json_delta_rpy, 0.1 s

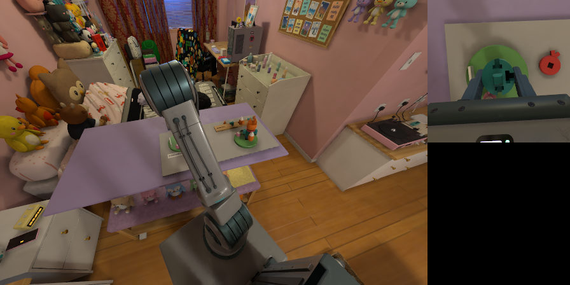R 619 -97 105, 34 -10 -93, -26 -97 0, 47. Camera -12 103 681, 55 -40 -73, -59 -81 0

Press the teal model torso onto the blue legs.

{"arm": {"position": {"x": -0.1, "y": -0.4, "z": -2.6}, "grip": 0.29}}
